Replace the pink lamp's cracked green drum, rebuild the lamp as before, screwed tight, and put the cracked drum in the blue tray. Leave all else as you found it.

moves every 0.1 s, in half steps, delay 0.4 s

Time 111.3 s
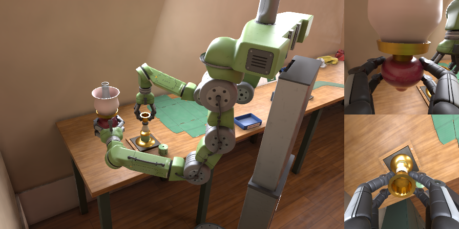C532 R478703568500600500600500499028t519478646i518522646m482523646r482478646e551652544 L440681518467500595595500533071t519545647i518457646m482459647r482543647e537680447

R503496499500618500500 Li509535492m511533492r512464491
R503496499500620500500 Li509535492m511533492r512464491
R503496499500620500500 Li509535492m511533492r512464491
R503496499500620500500 Li509535492m511533492r512464491
R503496499500618500500 Li509535492m511533492r512464491
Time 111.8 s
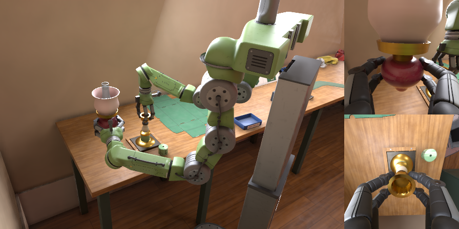C532 R478703568500600500543500410028t519478646i518522646m482523646r482478646e550656545 L440681518467500595595500533071t519545647i518457646m482459647r482543647e537680447

R503496499500618500500 Li509535492m511533492r512464491
R503496499500618500500 Li509535492m511533492r512464491
R503496499500618500500 Li509535492m511533492r512464491
R503496499500620500500 Li509535492m511533492r512464491
R503496499500620500500 Li509535492m511533492r512464491
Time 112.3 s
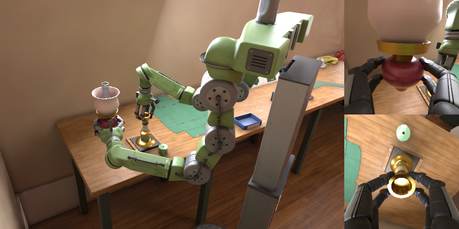C532 R478703568500600500437500422028t519478646i518522646m482522646r482478646e550659545 L440681518467500595595500533071t519545647i518457646m482459647r482543647e537680447

R503496499500618500500 Li509535492m511533492r512464491
R503496499502618501500 Li509535492m511533492r512464491
R503496499502596501500 Li509535492m511533492r512464491
R503496499499548502500 Li509535492m511533492r512464491
R503496499499514502500 Li509535492m511533492r512464491
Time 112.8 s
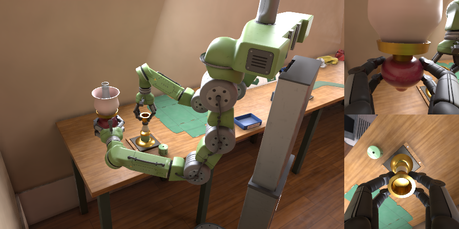C532 R478703568500600500403501523028t519478646i518522646m482522646r482478646e549662545 L440681518467500595595500533071t519545647i518457646m482459647r482543647e537680447

R503496499500502500500 Li509535492m511533492r512464491
Li509535492m511533492r512464491
Li509535492m511533492r512464491
Li509535492m511533492r512464491
Rt499512496i500482494m500481494r500519494 Li509535492m511533492r512464491
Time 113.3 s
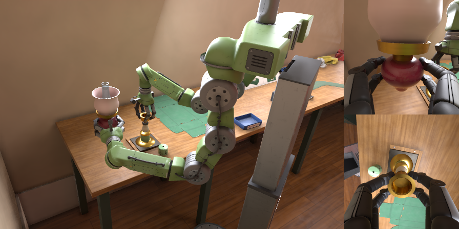C532 R478703568500600500430500571028t519478646i518522646m482522646r482478646e549663545 L440681518467500595595500533071t519545647i518457646m482459647r482543647e537680447

Rt500505499i500493498m500493498r500507498 Li509535492m511533492r512464491
Rt500499500i500501500m500501500r500499500 Li509535492m511533492r512464491
R503496499500498500500t500499500i500501500m500501500 Li509535492m511533492r512464491
R503496499500494500500t500499500i500501500m500501500r500499500 Li509535492m511533492r512464491
R503498499500486500500t500498500i500502500m500502500r500499500 Li509535492m511533492r512464491
R504498500500474500500t500496500i500504500m500504500r500497500 Li509535492m511533492r512464491
R504498500500440500500i500503500 Li509535492m511533492r512464491
R504498500500404500500t500499500m500502500 Li509535492m511533492r512464491
R505498498500386500500t500499500i500501500 Li509535492m511533492r512464491
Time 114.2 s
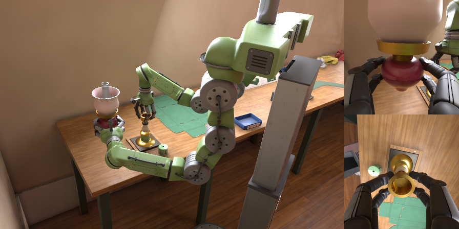C532 R478703568500600500428500570032t519476646i518524646m482525646r482475646e548663545 L440681518467500595595500533071t519545647i518457646m482459647r482543647e537680447

R505498498500382500500i500501500m500501500r500499500 Li509535492m511533492r512464491
R503498499500380500500t499499500i500502500 Li509535492m511533492r512464491
R503498499500380500500t499499500r500499500 Li509535492m511533492r512464491
R504498500500382500500 Li509535492m511533492r512464491
R504498500500382500500 Li509535492m511533492r512464491
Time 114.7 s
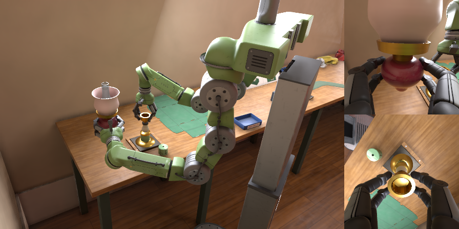C532 R478703568500600500400500510039t519472646i518528646m482528646r482472646e549662545 L440681518467500595595500533071t519545647i518457646m482459647r482543647e537680447

R502498501500382500500e502480501 Li509535492m511533492r512464491e497502501
R503498499500382500500 Li509535492m511533492r512464491
R504498500500380500500 Li509535492m511533492r512464491
R504498500500380500500 Li509535492m511533492r512464491
R504498500500382500500 Li509535492m511533492r512464491
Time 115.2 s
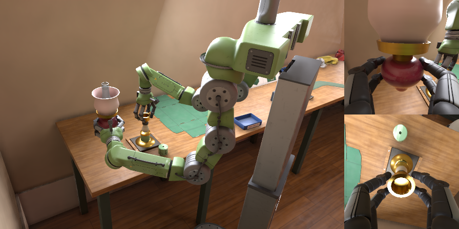C532 R478703568500600500449500414042t518471646i518529646m482529646r482471646e550660545 L440681518467500595595500533071t519545647i518457646m482459647r482543647e537680447

R503498499500382500500 Li509535492m511533492r512464491
R503498499500382500500 Li509535492m511533492r512464491
R503498499500382500500 Li509535492m511533492r512464491
R503498499500382500500 Li509535492m511533492r512464491
R504498500499382502500 Li509535492m511533492r512464491
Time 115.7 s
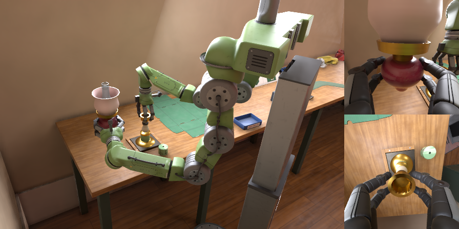C532 R478703568500600500555500417043t518471646i518529646m482529646r482471646e550655544 L440681518467500595595500533071t519545647i518457646m482459647r482543647e537680447

R504498500499382502500 Li509535492m511533492r512464491
R504498500500382500500 Li509535492m511533492r512464491
R503498499500382500500 Li509535492m511533492r512464491
R503498499500382500500 Li509535492m511533492r512464491
R503498499500382500500 Li509535492m511533492r512464491
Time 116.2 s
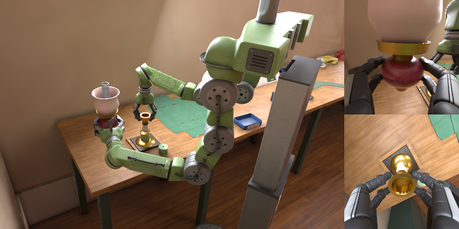C532 R478703568500600500599500513043t518471646i518529646m482529646r482471646e551651544 L440681518467500595595500533071t519545647i518457646m482459647r482543647e537680447

R503496499499386502500 Li509535492m511533492r512464491
R504498500499426502500 Li509535492m511533492r512464491
R504498500500472500500 Li509535492m511533492r512464491
Li509535492m511533492r512464491
Li509535492m511533492r512464491
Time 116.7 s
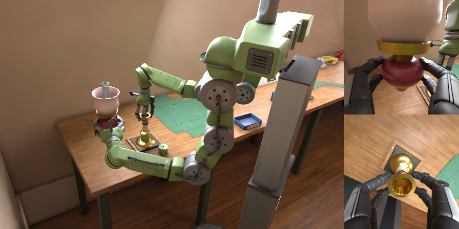C532 R478703568501600500531500595043t518471646i518529646m482529646r482471646e551647544 L440681518467500595595500533071t519545647i518457646m482459647r482543647e537680447

Rt500502500i500499500m500498500r500502500 Li509535492m511533492r512464491
Rt500504500i500496500m500495500r500505500 Li509535492m511533492r512464491
Rt500504500 Li509535492m511533492r512464491
R504498500500502500500t500504500i500496500m500495500r500505500 Li509535492m511533492r512464491
R504498500500506500500t500504500i500496500m500499500r500505500 Li509535492m511533492r512464491
R503498499499514502500t500504500i500496500m500501500r500501500 Li509535492m511533492r512464491
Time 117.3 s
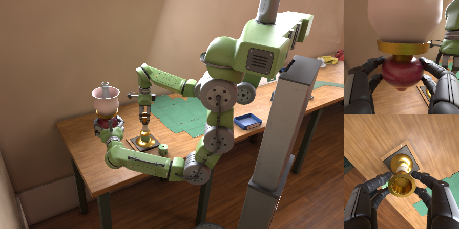C532 R478703568501600500498500600042t518471646i518529646m482529646r482471646e552646544 L440681518467500595595500533071t519545647i518457646m482459647r482543647e537680447

R503498499499526502500t500504499i500495499m500493498r500506498 Li509535492m511533492r512464491
R504500500500560500500t500512496i500482494m500478493r500519493 Li509535492m511533492r512464491
R504500502500598500500t500519493i500473489m500469488r500528489 Li509535492m511533492r512464491
R503498499500616500500t500518492 Li509535492m511533492r512464491
R503498499500618500500t500519492i500473489m500471487r500528488 Li509535492m511533492r512464491
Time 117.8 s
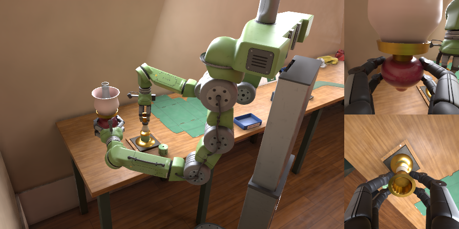C532 R478703568500600500504500600032t518476647i518525646m482526647r482476647e552646544 L440681518467500595595500533071t519545647i518457646m482459647r482543647e537680447

R503498499500618500500t500518493i500475490m500473489r500526489 Li509535492m511533492r512464491
R503496499500618500500t499517493 Li509535492m511533492r512464491
R503498499500618500500t499516494m500474490r500525490 Li509535492m511533492r512464491
R503498499500618500500 Li509535492m511533492r512464491
R503496499500620500500i500476491 Li509535492m511533492r512464491
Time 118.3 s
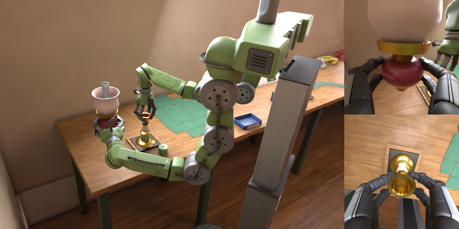C532 R478703568500600499578500562028t519479646i518523646m482523646r482478646e551650544 L440681518467500595595500533071t519545647i518457646m482459647r482543647e537680447

R503498499500620500500 Li509535492m511533492r512464491
R503498499500620500500 Li509535492m511533492r512464491
R504498497501618498500 Li509535492m511533492r512464491
R504498497500618500500 Li509535492m511533492r512464491
R503498499500618500500 Li509535492m511533492r512464491
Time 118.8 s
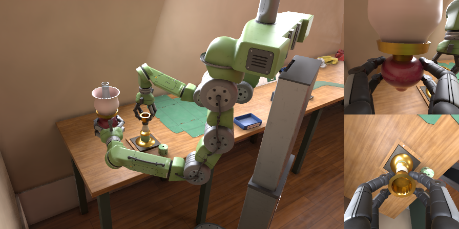C532 R478703568500600500590500457028t519478646i518523646m482523646r482478646e551654544 L440681518467500595595500533071t519545647i518457646m482459647r482543647e537680447

R503498499500620500500i500477491m500475490r500524490 Li509535492m511533492r512464491
R504498497500620500500 Li509535492m511533492r512464491
R503498499500618500500 Li509535492m511533492r512464491
R503498499500618500500 Li509535492m511533492r512464491
R503498499500620500500 Li509535492m511533492r512464491
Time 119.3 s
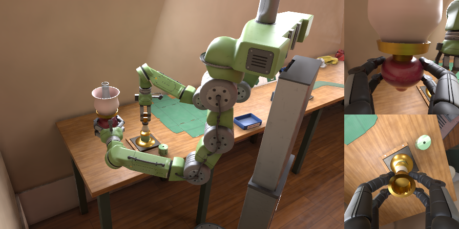C532 R478703568500600500500500400028t519478646i518523646m482523646r482478646e550658545 L440681518467500595595500533071t519545647i518457646m482459647r482543647e537680447

R503498499500616500500 Li509535492m511533492r512464491
R503498499499592502500 Li509535492m511533492r512464491
R503496499499562502500 Li509535492m511533492r512464491
R503498499500472500500 Li509535492m511533492r512464491
Li509535492m511533492r512464491
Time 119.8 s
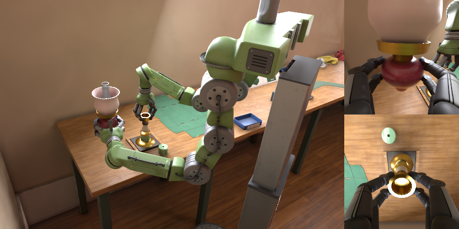C532 R478703568500600500410500456028t519478646i518522645m482523646r482479646e549661545 L440681518467500595595500533071t519545647i518457646m482459647r482543647e537680447

Li509535492m511533492r512464491
Li509535492m511533492r512464491
Li509535492m511533492r512464491
Rt499508497i500488496m500488496r500513496 Li509535492m511533492r512464491
Rt501500500i500499500m500499500r500501500 Li509535492m511533492r512464491
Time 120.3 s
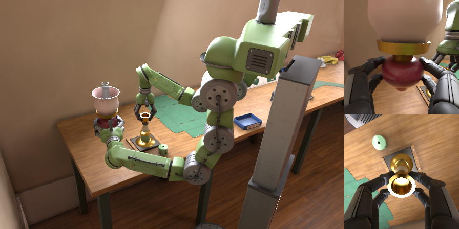C532 R478704568500600500403500477027t520479646i518522645m482521646r482478646e549661545 L440681518467500595595500533071t519545647i518457646m482459647r482543647e537680447

Rt500499500i500501500m500501500r500499500 Li509535492m511533492r512464491
Rt499498500i500501500m500501500r500499500 Li509535492m511533492r512464491
Rt499498500i500501500m500502500r500499500 Li509535492m511533492r512464491
Rt499498500i500502500m500502500r500498500 Li509535492m511533492r512464491
R504486500t499491500i500509500m500509500r500492500 Li509535492m511533492r512464491
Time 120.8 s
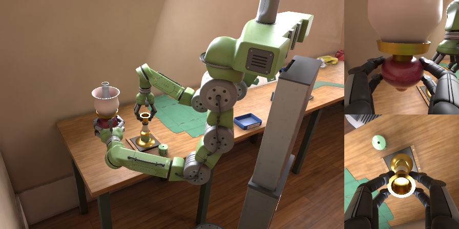C532 R478703568500600500402500478030t521478646i518524646m482522646r482477646e549661545 L440681518467500595595500533071t519545647i518457646m482459647r482543647e537680447

R504464500t499484500i500514501m500516500r500485500 Li509535492m511533492r512464491
R516446491t499488500i500511501m500513500r500488500 Li509535492m511533492r512464491
R536442474500496500500t499495500m500506500r500494500e524470488 Li509535492m511533492r512464491e497502501
R559466457500492500500e552476475 Li509535492m511533492r512464491e497504501
R579504445500492500500e575500465 Li509535492m511533492r512464491e497504501
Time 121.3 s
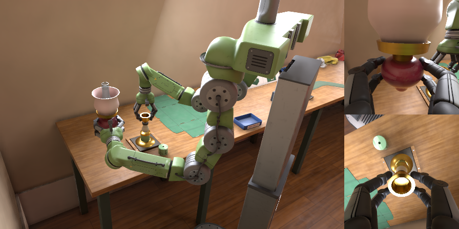C532 R478701568500600500403500477043t520470646i518529646m482529647r482471646e549661545 L440681518467500595595500533071t519545647i518457646m482459647r482543647e537680447

R579546445498492499500e580526465 Li509535492m511533492r512464491
R565578455499492497500e571540472 Li509535492m511533492r512464491
R547598466499494497500 Li509535492m511533492r512464491
R538608471498496499500 Li509535492m511533492r512464491
R532596478500496500500 Li509535492m511533492r512464491
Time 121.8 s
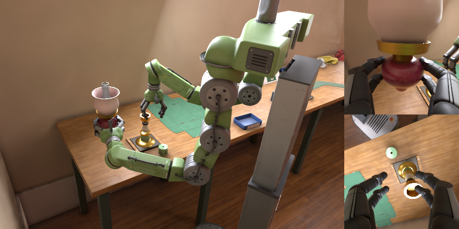C532 R491695558499600500404499473060t518462646i518538647m482538647r482462646e560657540 L440681518468500595595500532071t519545647i518457646m482459647r482543647e537681447

R527576483 Li509535492m511533492r512464491
R518548487499498502500 Li509535492m511533492r512464491
Li509535492m511533492r512464491
R505502498 Li509535492m511533492r512464491
Li509535492m511533492r512464491
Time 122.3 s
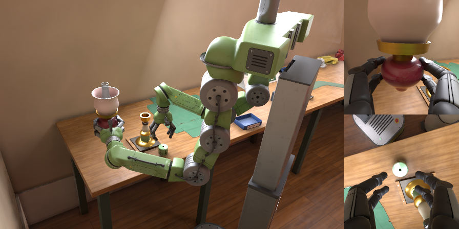C532 R502721550501600500405501468060t518462646i518538647m482538647r482462646e576670534 L440681518467500595595500533071t519545647i518457646m482459647r482543647e537681447

Li509535492m511533492r512464491
Li509535492m511533492r512464491
R502500501t500503500i500497500m500497500r500503500e497512501 Li509535492m511533492r512464491e497516501
R503512499i500495499m500495500r500505500 Li509535492m511533492r512464491
R503526499t500511498i500483496m500484497r500516497 Li509535492m511533492r512464491
R500540500t500501500i500497500m500498500r500502500 Li509535492m511533492r512464491
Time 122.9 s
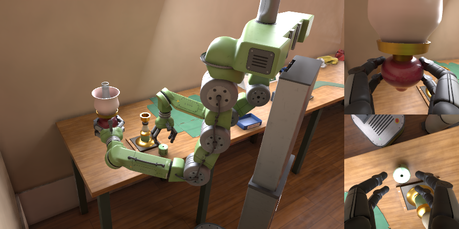C532 R504725549500600500406500467060t518462646i518538647m482538647r482462646e579672533 L440681518467500595595500533071t519545647i518457646m482459647r482543647e537681447

R502550501i500503501r500497501 Li509535492m511533492r512464491
R502538501t500496501 Li509535492m511533492r512464491
R503522499 Li509535492m511533492r512464491
R503508499i500502500 Li509535492m511533492r512464491
Rm500501500 Li509535492m511533492r512464491
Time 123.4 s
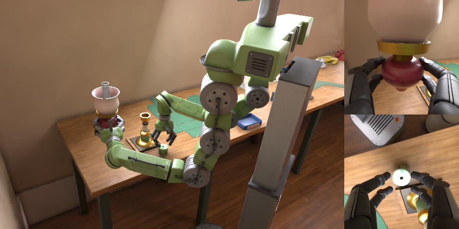C532 R504731549500600500406500467042t518469645i518527645m482528645r482472645e579675533 L440681518467500595595500533071t519545647i518457646m482459647r482543647e537683447

Li509535492m511533492r512464491
Li509535492m511533492r512464491
Rt500502500i500497500m500497500r500503500 Li509535492m511533492r512464491
Rt500508500i500492500m500492500r500509500 Li509535492m511533492r512464491
Rt500512500i500488500m500488500r500512500 Li509535492m511533492r512464491
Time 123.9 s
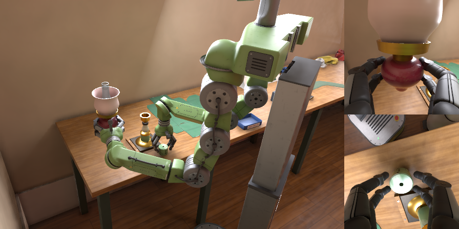C532 R504737549500600500406500467053t518465646i518534646m482534646r482466647e579677533 L440681518467500595595500533071t519545647i518457646m482459647r482543647e537683447

Rt500508500i500493500m500493500r500507500 Li509535492m511533492r512464491
Rt500505499i500491498m500491498r500510498 Li509535492m511533492r512464491
Rt500513495i500479492m500479492r500521492 Li509535492m511533492r512464491
Rt500521491i500468486m500468486r500532485 Li509535492m511533492r512464491
Rt500521491i500468486m500468486r500532485 Li509535492m511533492r512464491
R503492499 Li509535492m511533492r512464491
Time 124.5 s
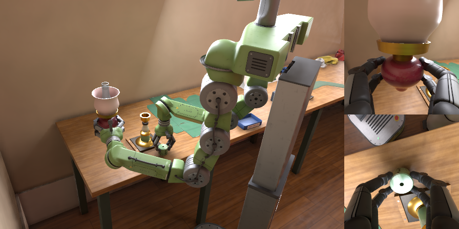C532 R504737549500600500406500467035t518475647i518526647m482526647r482474647e579677533 L440681518467500595595500533071t519545647i518457646m482459647r482543647e537683447

R503474499500494500500m500470487 Li509535492m511533492r512464491
R504452505500490500500 Li509535492m511533492r512464491
R517434527500490500500 Li509535492m511533492r512464491
R532430555500492500500 Li509535492m511533492r512464491
R545442581500498500500 Li509535492m511533492r512464491
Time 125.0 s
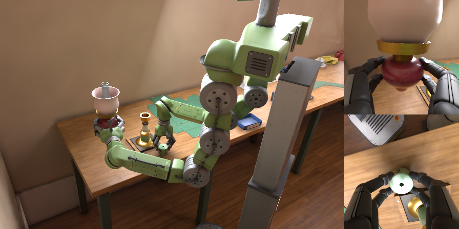C532 R504736549500600500406500467030t519477645i518523646m482523646r482477646e579677533 L440681518467500595595500533071t519545647i518457646m482459647r482543647e537683447

R554458599500504500500 Li509535492m511533492r512464491
R558468608501508498500 Li509535492m511533492r512464491
R560470609501508498500 L504496502i509535492m511533492r512464491
R563474608501508498500 L508496506500502500500i509535492m511533492r512464491
R565476607503510499500 L514496512500504500500i509535492m511533492r512464491
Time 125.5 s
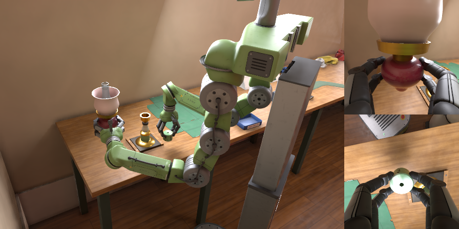C532 R511721562500600499408499461030t519477645i518523646m482523646r482477646e581673535 L440681518468500595595500532071t519545647i518457646m482459647r482543647e537683447

R570480603503510499500 L520496522500506500500i509535492m511533492r512464491
R576486599503508499500 L527496530500508500500i509535492m511533492r512464491
R586492593501508498500 L534496538500510500500i509535492m511533492r512464491
R594494584501508498500 L539494546500514500500i509535492m511533492r512464491
R603494575503508499500 L544494553502516501500i509535492m511533492r512464491
